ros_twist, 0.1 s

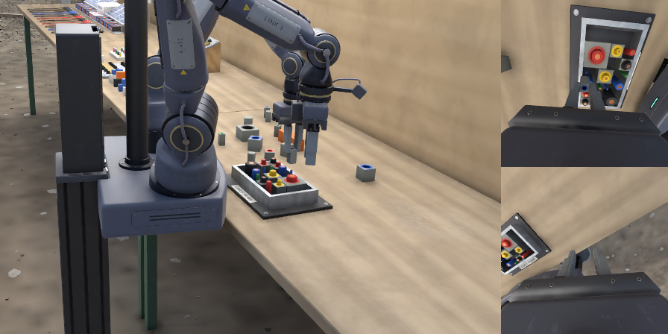R 290 -323 1082, 0 0 -100, -30 -95 0, 33. L 384 37 973, 0 1 -100, -99 -17 -1, 18. Base. Camera -196 -1515 1534, 27 90 -35, 96 -27 5

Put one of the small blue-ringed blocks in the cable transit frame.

right_twist: {linear: {x: 0.000, y: 0.000, z: 0.000}, angular: {x: 0.00, y: 0.00, z: 0.00}}
right_gripper: {position: 0.033}
left_twist: {linear: {x: -0.011, y: -0.020, z: -0.036}, angular: {x: -0.04, y: 0.03, z: -0.01}}
left_gripper: {position: 0.009}
cmd_vel: {linear: {x: 0.000, y: 0.000}, angular: {z: 0.00}}
